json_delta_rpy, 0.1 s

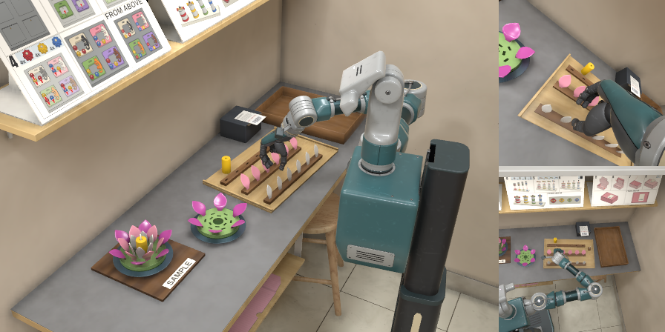R 378 -368 102, -11 4 -99, 95 -30 -12, 30, tips 15 23 124, 24 67 126, 6 68 125, -10 40 66, -22 39 59. Base. Camera -10 1113 1125, 25 -79 -56, -95 -30 0

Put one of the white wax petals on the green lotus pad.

{"arm": {"position": {"x": -2.4, "y": 1.2, "z": -6.2}, "rotation": {"roll": 0.2, "pitch": 0.1, "yaw": 0.2}, "grip": 0.20, "thumb": {"thumb_x": 0.0, "thumb_y": 2.0, "thumb_z": 0.0}, "index": {"index_x": 0.0, "index_y": -2.9, "index_z": 0.0}, "middle": {"middle_x": 0.0, "middle_y": -3.7, "middle_z": 0.1}}}
